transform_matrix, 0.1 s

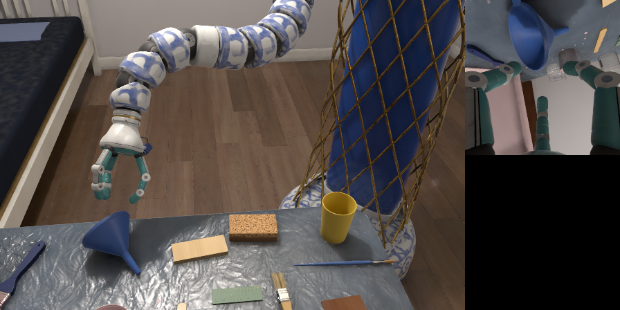R 906 -185 140, 63 34 -70, 9 86 50, 65, tips 0 -41 146, 35 20 147, -35 20 147. Camera 1243 421 732, -61 -51 -60, -64 77 0
matrix: -0.774 0.088 0.627 0.906 0.375 0.862 0.342 -0.185 -0.510 0.500 -0.700 0.140; gripper: 0.065; thumb: 0.000 -0.041 0.146; index: 0.035 0.020 0.147; middle: -0.035 0.020 0.147

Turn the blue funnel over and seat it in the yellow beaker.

matrix: -0.776 0.086 0.625 0.906 0.373 0.862 0.344 -0.182 -0.509 0.500 -0.701 0.139
